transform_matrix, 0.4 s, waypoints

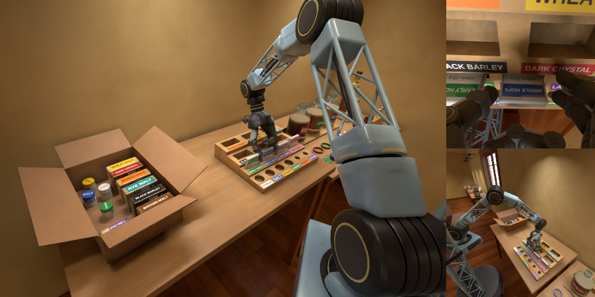R 392 -574 97, -39 18 -90, -46 -89 3, 77, tips 0 -44 177, 30 57 178, 0 56 178, -30 -25 119. Base. Camera 231 338 667, 32 -78 -54, -91 -40 5
matrix: 0.796 -0.464 -0.389 0.392 -0.430 -0.885 0.177 -0.574 -0.427 0.026 -0.904 0.097; gripper: 0.077; thumb: 0.000 -0.044 0.177; index: 0.030 0.057 0.178; middle: 0.000 0.056 0.178; ring: -0.030 -0.025 0.119
base: 0.000 0.000 0.000

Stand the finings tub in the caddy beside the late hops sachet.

matrix: 0.797 -0.464 -0.386 0.392 -0.426 -0.885 0.185 -0.574 -0.427 0.017 -0.904 0.131; thumb: 0.000 -0.043 0.176; middle: 0.000 0.057 0.178
